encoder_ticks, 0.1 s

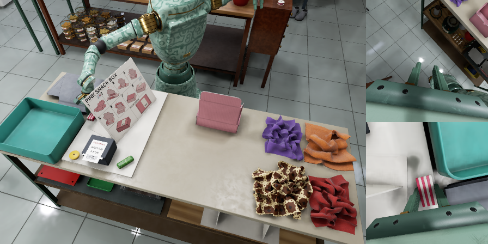R joints 142 111 -121 78 -137 94 -7, 320 -745 826, 16 -19 -97, -77 -64 0, 36. L joints 130 89 -64 128 -117 132 -18, 372 370 1124, 46 -12 -88, -26 -97 0, 30. Torso joints 213. Base. Camera 1364 -856 1927, -51 35 -78, 57 82 0
3664,3306,666,2939,493,3121,1970,36,3527,3064,1324,3505,717,3547,1840,30,213,0,0,2048

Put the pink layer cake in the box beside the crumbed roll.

3665,3305,664,2938,494,3119,1971,33,3527,3063,1324,3505,717,3548,1840,30,213,0,0,2048
